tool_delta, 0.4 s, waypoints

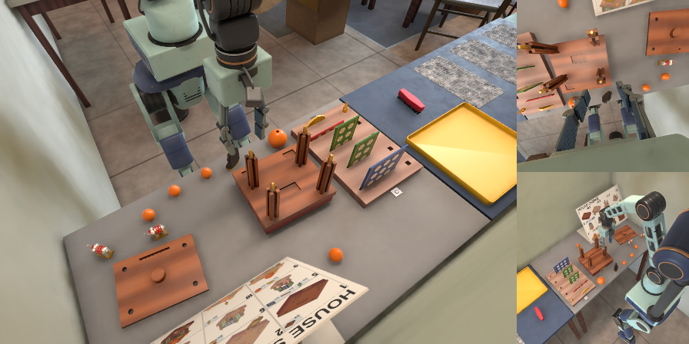R -44 436 402, -1 100 0, -83 -1 -56, 61. Base. Camera 629, -3 81 58, 100 4 0

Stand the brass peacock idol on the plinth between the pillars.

R401491616500495450499
